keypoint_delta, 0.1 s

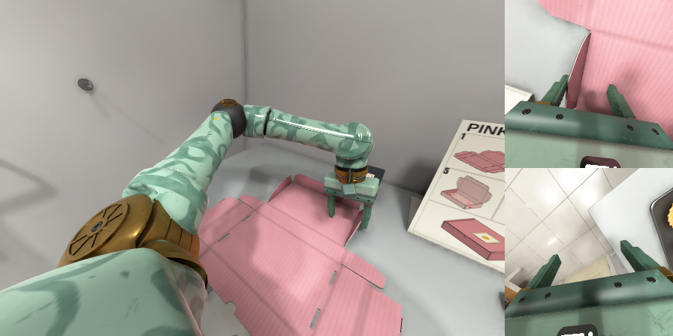R 538 275 -277, 0 100 0, -43 0 90, 110. L 258 346 324, 17 98 -14, -72 22 65, 70. Base. Head 65 31. Camera 370, 0 51 86, 100 0 0

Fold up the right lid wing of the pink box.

R501501502501500499501500499 L500510502508500494501498500 B500500500
